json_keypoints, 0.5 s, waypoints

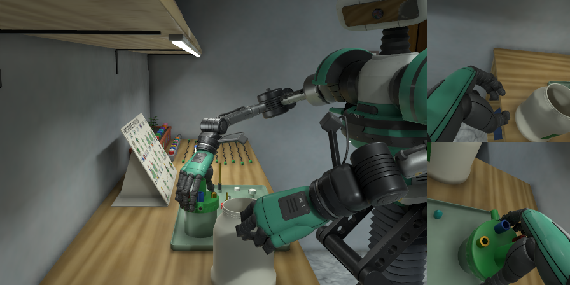R 476 -164 97, 0 -1 -100, 62 78 -1, 96, tips 16 -20 118, 21 105 124, 4 102 125, -12 100 121, -28 100 105. L 431 281 207, -4 -72 -69, -100 -1 7, 27, tips 15 -26 124, 24 -68 125, 6 -68 125, -10 -41 66, -21 -39 60. Base. Camera 622 859 474, -17 -96 -20, -98 17 1
{"right": {"points": [476.3, -163.6, 216.5, 440.1, -210.0, 96.9, 512.0, -118.9, 96.1], "thumb": [15.5, -20.4, 118.4], "index": [21.2, 104.7, 123.8], "middle": [4.1, 102.0, 125.0], "ring": [-12.1, 100.0, 121.4], "little": [-28.3, 100.2, 104.6]}, "left": {"points": [436.2, 367.1, 289.8, 407.9, 280.4, 208.3, 454.8, 281.0, 205.0], "thumb": [15.1, -25.8, 124.1], "index": [23.6, -67.7, 125.2], "middle": [5.9, -68.1, 124.6], "ring": [-10.2, -40.5, 66.2], "little": [-21.0, -39.1, 59.6]}, "base": [0.0, 0.0, 0.000]}

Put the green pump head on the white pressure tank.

{"right": {"points": [476.3, -163.8, 216.3, 443.0, -206.5, 96.8, 508.7, -123.4, 95.8], "thumb": [16.9, 47.5, 121.0], "index": [20.5, 73.8, 128.0], "middle": [4.0, 85.3, 125.6], "ring": [-12.3, 93.0, 123.1], "little": [-28.1, 101.4, 103.6]}, "left": {"points": [436.1, 366.9, 290.0, 407.7, 280.3, 208.5, 454.8, 280.9, 205.1], "thumb": [15.3, -25.8, 123.8], "index": [23.6, -67.9, 125.3], "middle": [5.9, -68.3, 124.7], "ring": [-10.3, -40.8, 66.2], "little": [-20.4, -39.2, 59.4]}, "base": [0.0, 0.1, 0.000]}
